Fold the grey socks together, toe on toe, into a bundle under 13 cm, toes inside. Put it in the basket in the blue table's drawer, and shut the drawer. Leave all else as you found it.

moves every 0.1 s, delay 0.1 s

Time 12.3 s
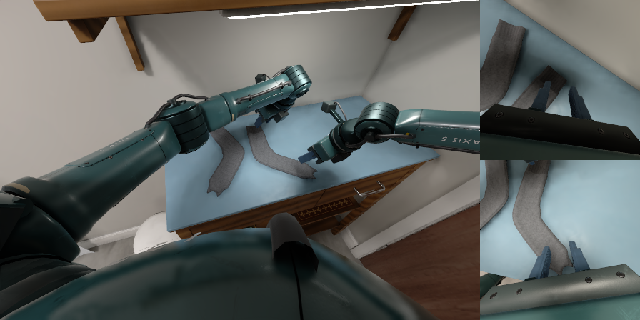C550 R547604342471588537580500560036e614529274 L516604383472588538580500560036e470555319 E512550

R500512499500499500500 L499512501500499500500
R501523499 L499523502
R501523499500499500500 L499523501500499500500
R500516499 L499515501
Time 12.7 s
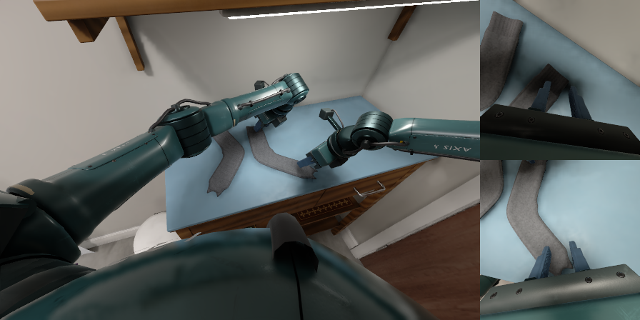C550 R547611341471588537579500561036e614533275 L515611383471588537579500561036e471558317 E512550

R499508500 L500508500
R500505500
hold
hold
hold
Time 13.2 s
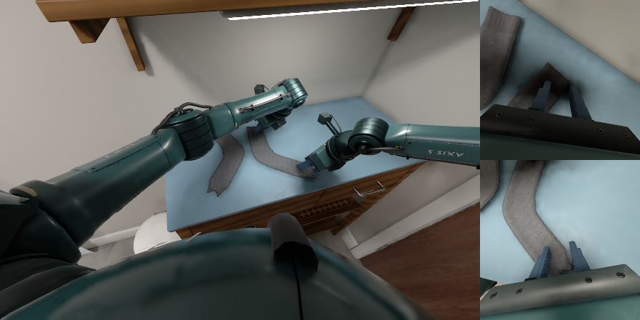C550 R547612342470588538579500561036e614534275 L515612384471588538579500561036e472558318 E512550

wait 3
R500505500500500499464 L499505500499499499464
hold
hold
R502505501499500499500
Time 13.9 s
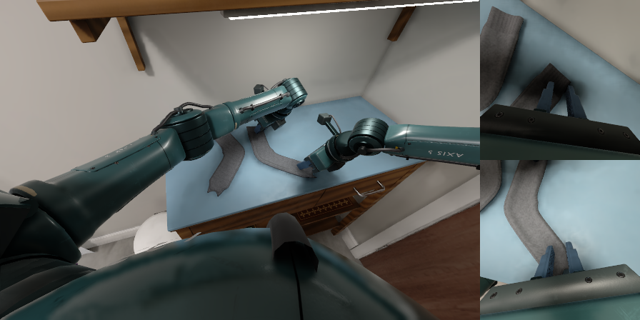C550 R547612342470588538579500562014e614534275 L515612383470588537578501562016e472558318 E512550

R503505501
hold
hold
hold
R501499501e499494501 L501499500500501499500
